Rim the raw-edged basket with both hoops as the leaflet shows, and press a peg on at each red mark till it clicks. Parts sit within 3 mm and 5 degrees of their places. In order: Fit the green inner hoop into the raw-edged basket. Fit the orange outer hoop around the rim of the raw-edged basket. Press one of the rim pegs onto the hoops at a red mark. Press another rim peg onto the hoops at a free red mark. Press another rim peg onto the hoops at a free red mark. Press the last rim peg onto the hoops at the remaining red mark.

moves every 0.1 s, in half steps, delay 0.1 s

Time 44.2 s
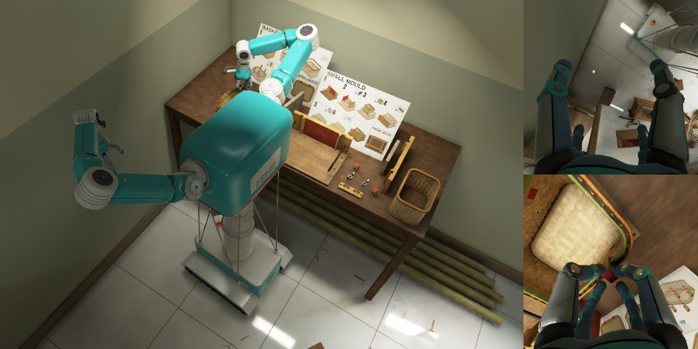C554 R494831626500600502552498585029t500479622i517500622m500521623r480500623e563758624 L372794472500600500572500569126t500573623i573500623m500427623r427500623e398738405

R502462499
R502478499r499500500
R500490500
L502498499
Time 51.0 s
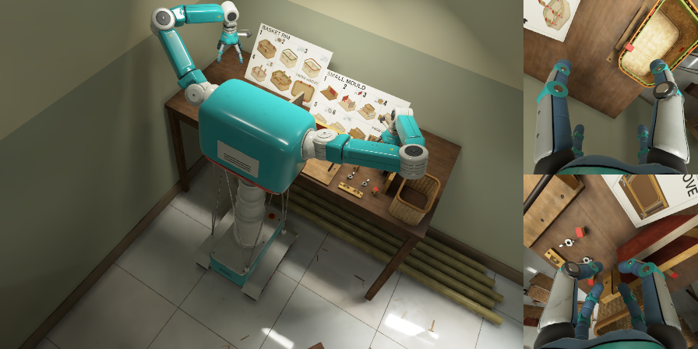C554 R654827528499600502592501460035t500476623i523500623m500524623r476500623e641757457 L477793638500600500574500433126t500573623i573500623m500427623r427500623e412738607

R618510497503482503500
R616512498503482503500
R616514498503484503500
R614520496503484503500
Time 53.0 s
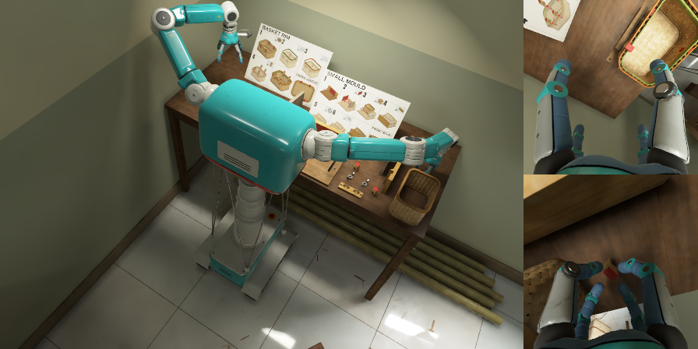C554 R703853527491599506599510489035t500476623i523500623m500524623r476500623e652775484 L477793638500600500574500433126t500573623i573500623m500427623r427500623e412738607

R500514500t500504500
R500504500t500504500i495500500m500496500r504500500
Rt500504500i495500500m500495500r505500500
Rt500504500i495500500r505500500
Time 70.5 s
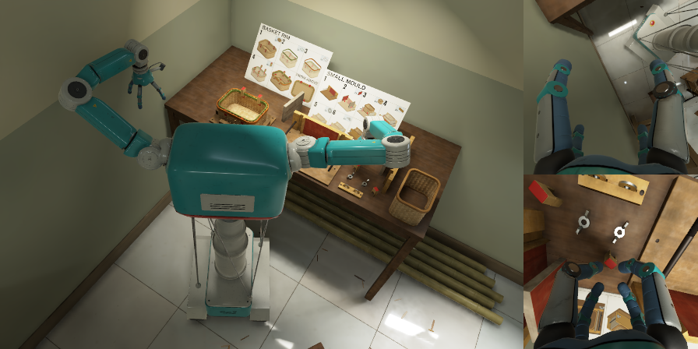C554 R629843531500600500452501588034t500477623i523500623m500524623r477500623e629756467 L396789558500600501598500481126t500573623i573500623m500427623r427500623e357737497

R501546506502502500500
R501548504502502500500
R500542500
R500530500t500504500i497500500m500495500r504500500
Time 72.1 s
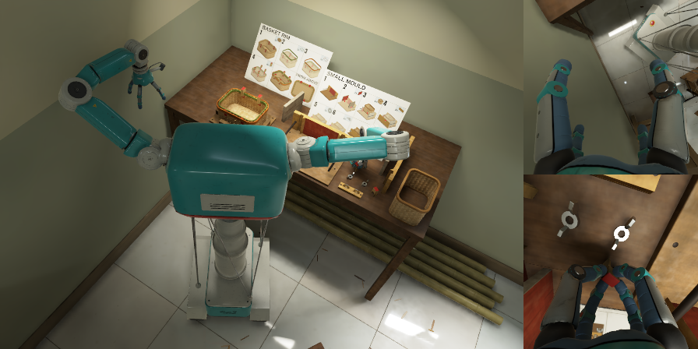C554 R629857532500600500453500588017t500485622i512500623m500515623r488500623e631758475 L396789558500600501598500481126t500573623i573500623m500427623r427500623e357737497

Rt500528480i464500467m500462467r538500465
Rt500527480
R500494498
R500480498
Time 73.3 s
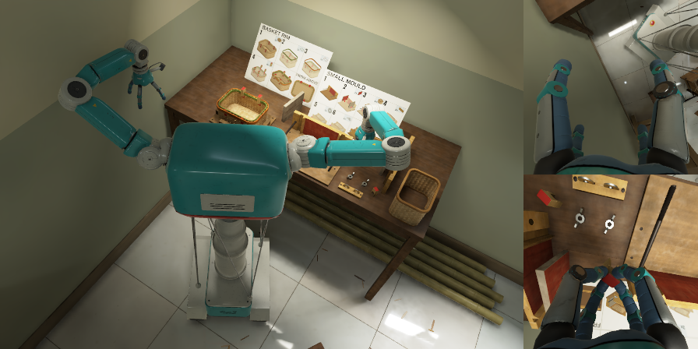C554 R622828537500600500462500592016t500486622i511500622m500514622r489500622e629756469 L396789558500600501598500481126t500573623i573500623m500427623r427500623e357737497

R402488566500520500500t500528479i463500466m500461464r538500463
R398494562500520500500t500527481i465500469m500462467r537500466
R395494559500520502500
R395494557500520502500
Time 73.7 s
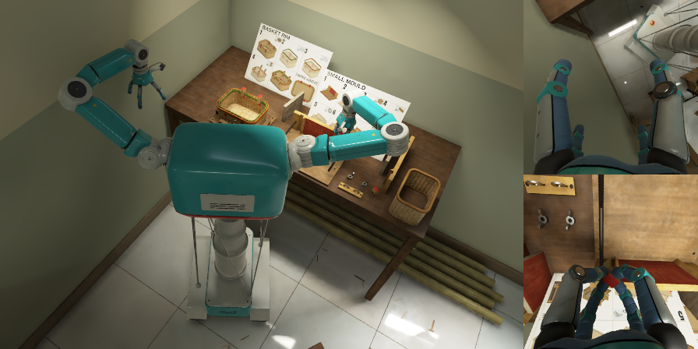C554 R604825550500600500474500596016t500485622i511500622m500514622r489500623e631757484 L396789558500600501598500481126t500573623i573500623m500427623r427500623e357737497

R395494557502520500500
R396494555502520500500e469502608
R392494552500520500500
R391492548500520500500
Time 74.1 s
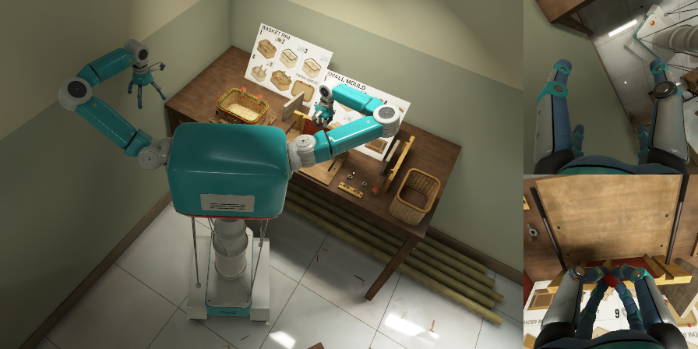C554 R581825562500600500488500599016t500485622i512500622m500514622r489500623e627758507 L396789558500600501598500481126t500573623i573500623m500427623r427500623e357737497

R391492546502520502500
R390494544502522502500
R390494542500522500500
R386492541500520500500e417496584
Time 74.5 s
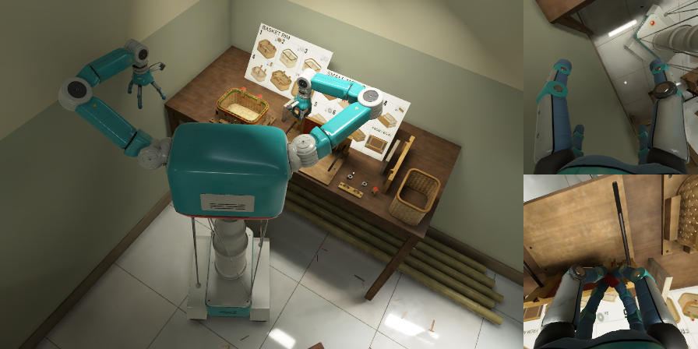C554 R558824573500600500503500600016t500485622i512500622m500514622r489500623e615759529 L396789558500600501598500481126t500573623i573500623m500427623r427500623e357737497

R387492537502520502500e413494573
R388492533502520502500e408498566
R388494531500518500500e403500559
R386494531500518500500
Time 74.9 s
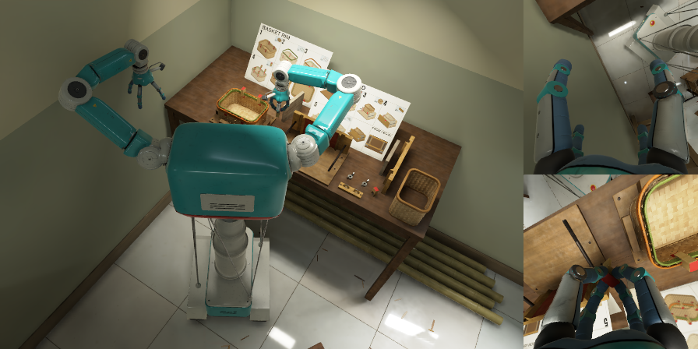C554 R533823581500600500518500598016t500485622i512500622m500514622r489500623e596758546 L396789558500600501598500481126t500573623i573500623m500427623r427500623e357737497

R384494529502520500500
R383492524502520500500
R382492520502520500500
R382492518502520502500
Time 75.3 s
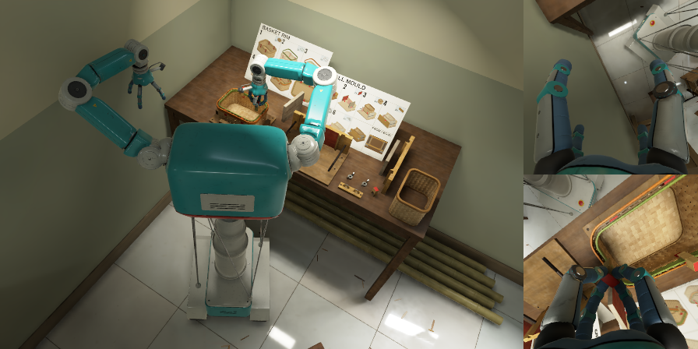C554 R505822589500600500534500594016t500485622i512500622m500514622r489500623e567760558 L396789558500600501598500481126t500573623i573500623m500427623r427500623e357737497

R384494518502520502500t500529478i463501467m501460463r539501463e382508508
R391500514500518500500e385506496
R404506510500516500500i464501467
R436520506502512500500t500527480i465501470m501462466r537501466
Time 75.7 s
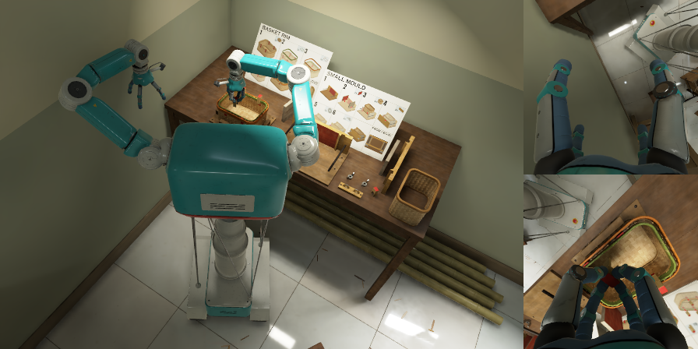C554 R481822592500600499547500588016t500486622i511500622m500514622r489500623e542762558 L396789558500600501598500481126t500573623i573500623m500427623r427500623e357737497

R469532504502510500500i465501470m501462466r537501466
R489522502i465501470m501462466r537501466
Ri465501470m501462466r537501466
Ri465501470m501462466r537501466
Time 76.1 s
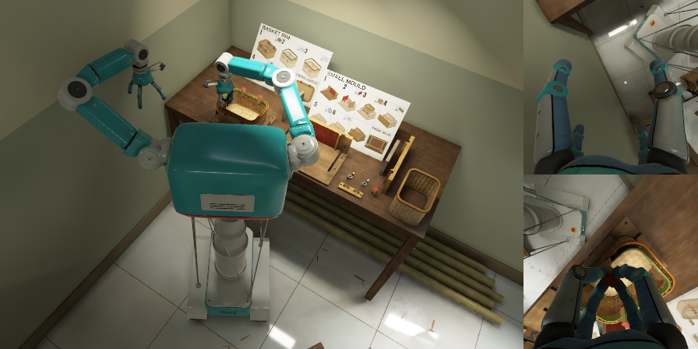C554 R474827593500600500552500585016t500485622i512500622m500514622r489500623e537766557 L396789558500600500598500481126t500573623i573500623m500427623r427500623e357737497

Ri465501470m501462466r537501466
hold
R500498498
hold
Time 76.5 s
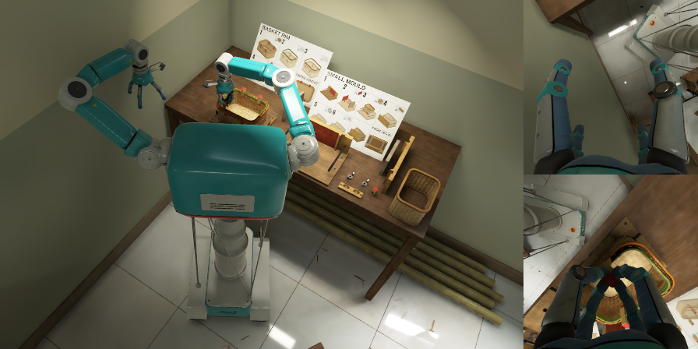C554 R474827593500600500552500585016t500485622i512500622m500514622r489500623e537766557 L396789558500600500598500481126t500573623i573500623m500427623r427500623e357737497

R501498496
hold
hold
hold
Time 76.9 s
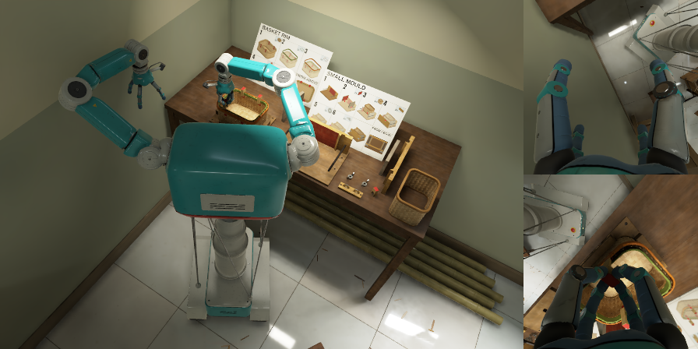C554 R474827593500600500552500585016t500485622i512500622m500514622r489500623e537766558 L396789558500600500598500481126t500573623i573500623m500427623r427500623e357737497

R500500498
R501504496
R501508494498500498500
R501508496
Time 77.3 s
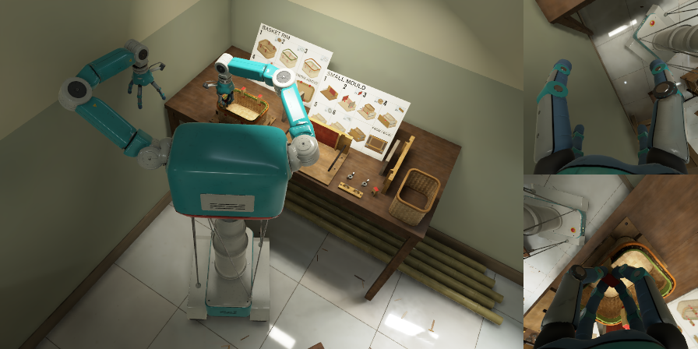C554 R474828593500600500552500585016t500485622i512500622m500514622r489500623e537766558 L396789558500600501598500481126t500573623i573500623m500427623r427500623e357737497

R499508496500500498500i466501471m501462466r537501466
R499508496
R499510496
R500510498
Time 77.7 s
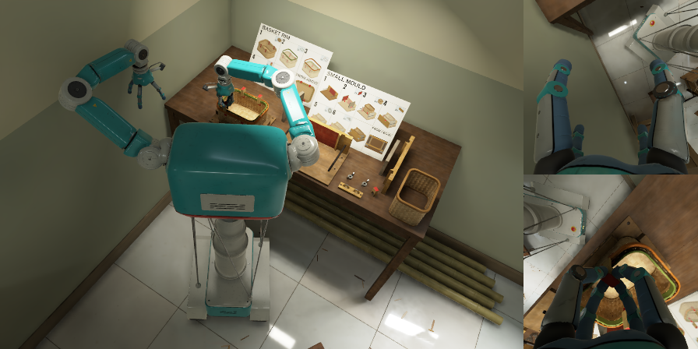C554 R474830592502600500552499585016t500485622i512500622m500514622r489500623e537768558 L396789558500600501598500481126t500573623i573500623m500427623r427500623e357737497

R500508500
R500508498
R500508498
R500508498i466501471m501462465r537501466
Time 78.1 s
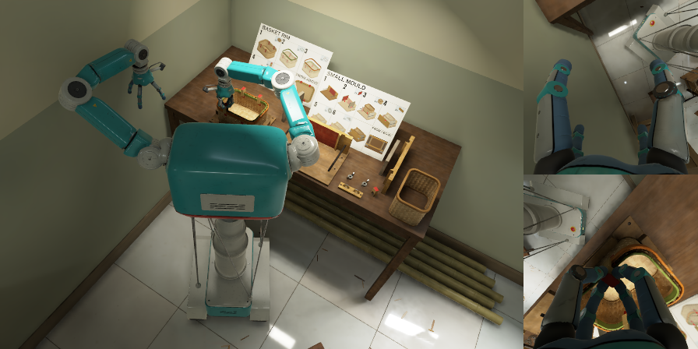C554 R474832592502600500552500585016t500485622i512500622m500514622r489500623e537769558 L396789558500600501598500481126t500573623i573500623m500427623r427500623e357737497

R500510500
R500510500
R500508498
R500508498i466501471m501462465r537501466
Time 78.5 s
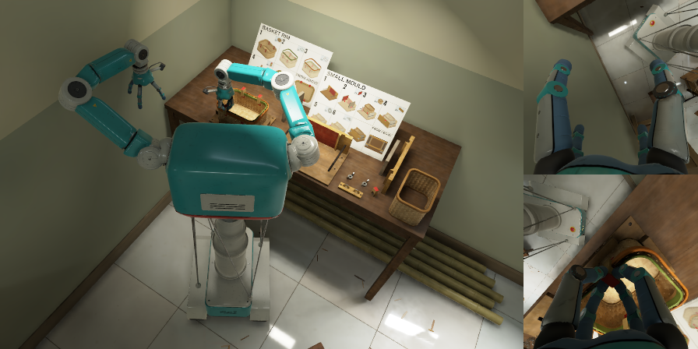C554 R474835592501600500552500585016t500485622i512500622m500514622r489500623e537770558 L396789558500600500598500481126t500573623i573500623m500427623r427500623e357737497

R500510498t500530476i463501466m501460460r539501461
R500516498t500532472i460501460m501457454r542501454
R500520498t500535468i458501453m501456447r543501447
R500498500500500500500i458500449m500456449r544500446
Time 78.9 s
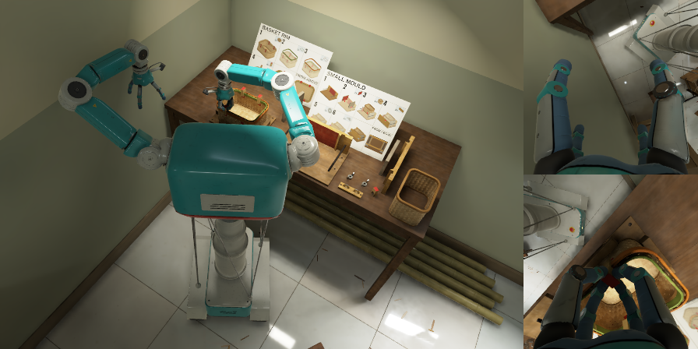C554 R474836592501600500552499585015t500486622i511500622m500514622r489500622e537771558 L396789558500600501598500481126t500573623i573500623m500427623r427500623e357737497

hold
R500498500
hold
hold
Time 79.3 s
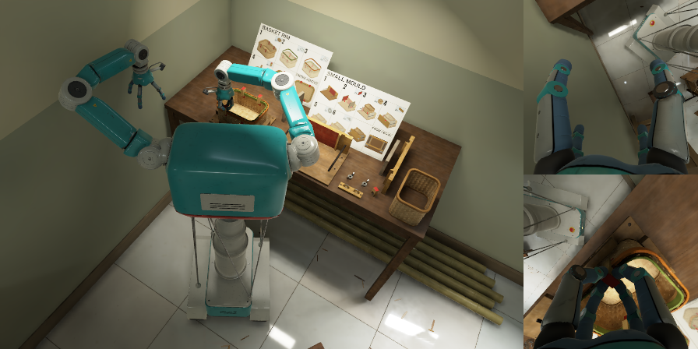C554 R474836592501600500552499585015t500486622i511500622m500514622r489500622e537771558 L396789558500600500598500481126t500573623i573500623m500427623r427500623e357737497

hold
R500498498498500500500t500533471i459500452m500456452r543500449
R500496498t500519489i474500482m500473482r527500481
Rt500499500i499500500m500499500r501500500
